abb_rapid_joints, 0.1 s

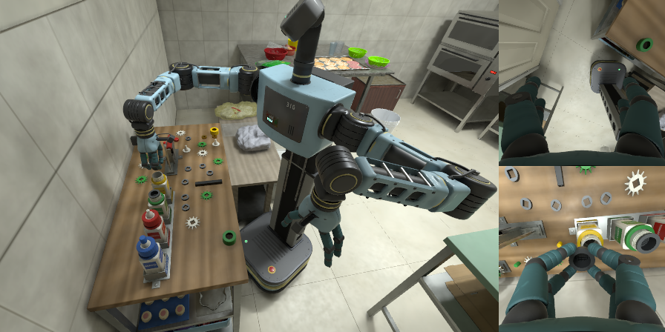R joints 90 50 -90 92 90 -90 -14, 516 -247 1049, 0 -1 -100, 56 83 -1, 15, tips 19 -15 130, 19 16 131, -19 16 130, -19 -16 131. L joints 101 86 -83 125 -79 104 -50, 362 341 1140, 0 0 -100, 0 -100 0, 112, tips 19 66 131, 19 -66 131, -19 -66 131, -19 66 131. Torso joints 782. Base. Camera 685 458 1628, -51 -55 -66, -76 65 5
T_ROB_R: MoveAbsJ [90.1,50.1,-90.2,91.8,89.8,-90.0,-14.2], vmax, fine, tool0;
T_ROB_R: g_MoveTo 14.8;
T_ROB_R: Set_thumb [19.3,-15.0,130.2];
T_ROB_R: Set_index [18.6,16.0,130.7];
T_ROB_R: Set_middle [-18.6,15.8,130.4];
T_ROB_R: Set_ring [-18.6,-15.9,130.8];
T_ROB_L: MoveAbsJ [100.9,86.0,-83.2,124.6,-79.3,104.0,-50.1], vmax, fine, tool0;
T_ROB_L: g_MoveTo 111.7;
T_ROB_L: Set_thumb [18.6,66.1,131.0];
T_ROB_L: Set_index [18.6,-66.1,131.0];
T_ROB_L: Set_middle [-18.6,-66.1,131.0];
T_ROB_L: Set_ring [-18.6,66.1,131.0];
Set_torso [782.1];
Set_base [0.0,0.0,0.0];

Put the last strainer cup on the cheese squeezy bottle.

T_ROB_R: MoveAbsJ [89.3,47.2,-90.2,90.0,89.2,-89.0,-12.6], vmax, fine, tool0;
T_ROB_R: g_MoveTo 0.3;
T_ROB_R: Set_thumb [19.1,-8.2,127.6];
T_ROB_R: Set_index [18.6,3.1,125.5];
T_ROB_R: Set_middle [-18.6,3.7,125.6];
T_ROB_R: Set_ring [-18.6,-3.9,126.7];
T_ROB_L: MoveAbsJ [100.9,86.0,-83.2,124.7,-79.2,104.0,-50.0], vmax, fine, tool0;
Set_base [0.0,0.2,0.0];
